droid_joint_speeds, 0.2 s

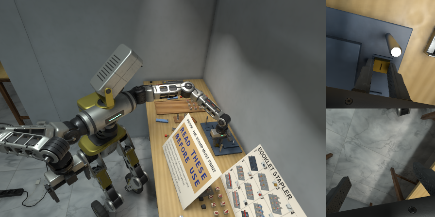R joints 3 123 20 112 129 -96 29, 317 -341 324, 0 0 -100, 0 100 0, 110. L joints 95 58 -117 63 104 -71 144, 498 478 31, 1 0 -100, -60 -80 0, 25. Torso joints 368. Base. Camera 802 -419 1009, -51 59 -63, 74 68 4

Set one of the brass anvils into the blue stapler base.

[0.00, 0.00, 0.00, 0.00, 0.00, 0.00, 0.00, 0.00, 0.00, 0.00, 0.00, 0.00, 0.00, 0.00, 0.00, 0.83, 0.000, 0.000, 0.000, 0.00]
